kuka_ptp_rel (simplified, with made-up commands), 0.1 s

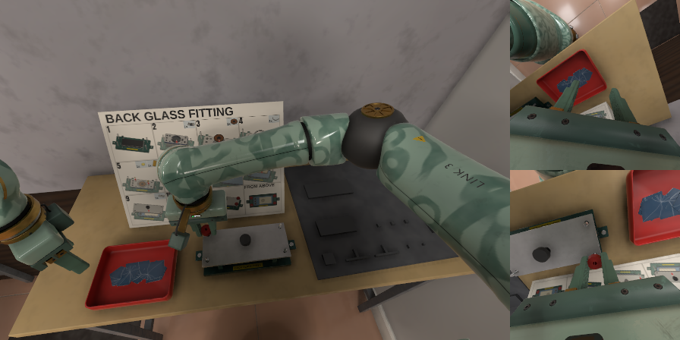R joints 89 -1 -100 90 110 -96 121, 395 75 75, 0 0 -100, 1 100 0, 22. L joints 48 73 -46 133 117 -117 49, 346 317 128, -1 0 -100, 71 71 -1, 56. Torso joints 313. Base. Head -7 49. Camera 153 -9 546, 66 -8 -75, -12 -99 0

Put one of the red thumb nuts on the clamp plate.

R: PTP_REL {A1 -0.17, A2 0.05, A3 -0.09, A4 -0.04, A5 -0.22, A6 0.12, A7 -0.10}
R: GRIP(0.2)
